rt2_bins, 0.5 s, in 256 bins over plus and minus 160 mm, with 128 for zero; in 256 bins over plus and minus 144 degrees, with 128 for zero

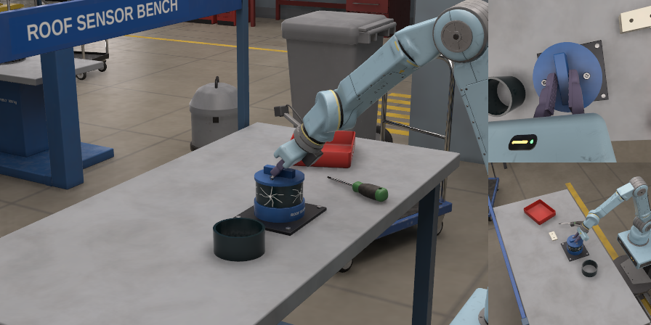R 599 -9 112, 65 0 -76, 0 -100 1, 19. Camera -229 1456 681, 51 -80 -31, -85 -53 -1

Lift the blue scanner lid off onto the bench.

0 129 129 128 128 128 128 255
